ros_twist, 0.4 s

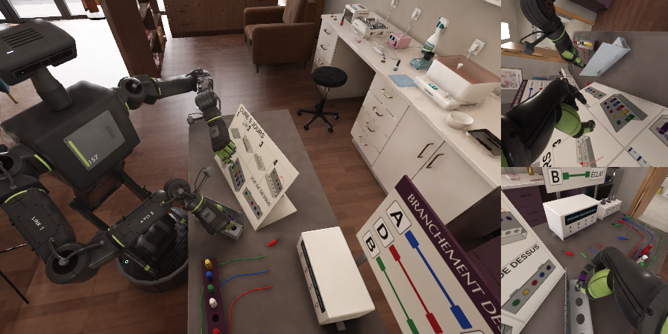R 572 34 111, 18 46 -87, 90 -43 -4, 2, tips 15 34 124, 16 58 126, 6 45 63, -10 43 56, -22 42 51. L 460 243 178, 53 22 -82, -37 93 1, 24, tips 15 -20 124, 15 -74 126, 7 -43 74, -10 -40 66, -21 -39 59. Base. Camera 804 -276 842, -29 58 -76, 89 45 0

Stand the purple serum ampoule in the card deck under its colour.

right_twist: {linear: {x: 0.028, y: 0.000, z: -0.041}, angular: {x: 0.18, y: 0.38, z: 0.00}}
right_gripper: {position: 0.000}
right_thumb: {thumb_x: 0.000, thumb_y: 0.000, thumb_z: 0.000}
right_index: {index_x: 0.000, index_y: 0.000, index_z: 0.000}
right_middle: {middle_x: 0.000, middle_y: 0.000, middle_z: 0.000}
right_ring: {ring_x: 0.000, ring_y: 0.000, ring_z: 0.000}
right_little: {little_x: 0.000, little_y: 0.000, little_z: 0.000}
left_twist: {linear: {x: 0.000, y: 0.000, z: 0.000}, angular: {x: 0.00, y: 0.00, z: 0.00}}
left_gripper: {position: 0.024}
left_thumb: {thumb_x: 0.000, thumb_y: 0.000, thumb_z: 0.000}
left_index: {index_x: 0.000, index_y: 0.000, index_z: 0.000}
left_middle: {middle_x: 0.000, middle_y: 0.000, middle_z: 0.000}
left_ring: {ring_x: 0.000, ring_y: 0.000, ring_z: 0.000}
left_little: {little_x: 0.000, little_y: 0.000, little_z: 0.000}
cmd_vel: {linear: {x: 0.000, y: 0.000}, angular: {z: 0.000}}
